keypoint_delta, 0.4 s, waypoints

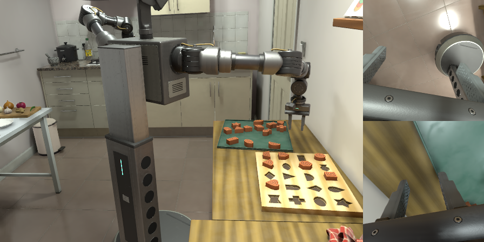R 541 565 1412, 0 100 -1, -90 0 43, 46. L -352 336 2018, 0 100 0, 76 0 -65, 110. Base. Camera 1433, -2 34 94, 100 5 0

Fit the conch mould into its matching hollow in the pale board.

R499501649496499495502499506 L500500500 B500500500
